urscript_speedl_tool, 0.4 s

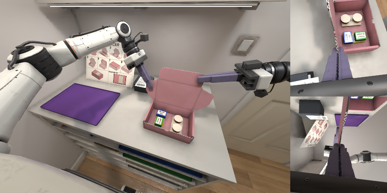R 225 214 334, -90 31 31, -36 -11 -93, 2. L 28 294 400, 47 83 -29, -36 -11 -93, 2. Base. Head 17 43. Camera 451, 0 68 73, 100 0 0

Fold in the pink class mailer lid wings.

speedl(in_tool([0.009, 0.019, 0.004, 0.16, -0.01, -0.50]), a=5) # right
rq_move(255) # right
speedl(in_tool([0.000, 0.000, 0.000, 0.00, 0.00, 0.00]), a=5) # left
rq_move(255) # left
set_base([0.000, 0.000, 0.000])
set_head([0.00, 0.00])
